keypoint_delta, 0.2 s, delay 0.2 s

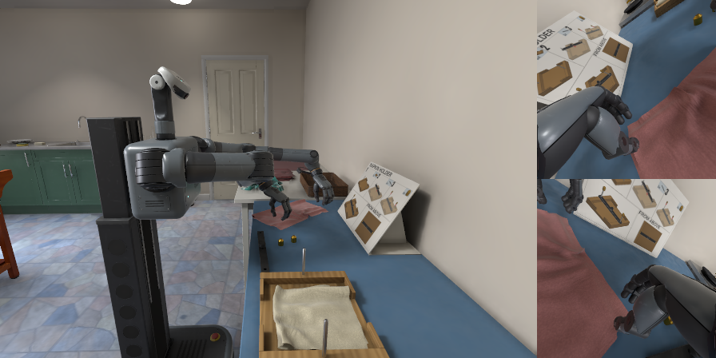R 49 447 1095, 0 100 0, 91 0 -42, 35, tips 17 21 123, 26 72 125, 6 73 124, -15 73 121. L 273 448 1283, 0 100 0, -54 0 84, 35, tips 17 -21 123, 26 -72 124, 6 -73 125, -15 -73 121. Base. Camera 502, 0 25 97, 100 0 0

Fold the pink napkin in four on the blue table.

R498499498497500503504500497t500500501i500500499m500500500r500500500 L500499500501499501501499501t500500500i500500500m500500500r499500499 B500500500
